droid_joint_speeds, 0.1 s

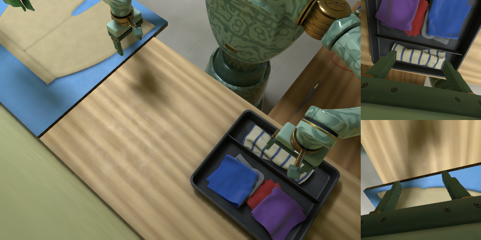R joints 87 51 -60 116 140 -139 26, 474 -237 147, 1 1 -100, 100 0 1, 81. L joints 109 67 -77 100 146 -137 86, 499 389 206, -1 2 -100, 0 -100 -2, 94. Torso joints 213. Base. Camera 855 307 933, -32 -26 -91, -65 76 1

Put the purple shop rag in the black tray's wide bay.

[0.00, -0.01, -0.01, -0.01, 0.00, 0.00, 0.00, 0.27, 0.33, 0.25, -0.14, 0.50, 0.45, -0.14, 0.41, 0.06, 0.000, 0.000, 0.000, 0.00]
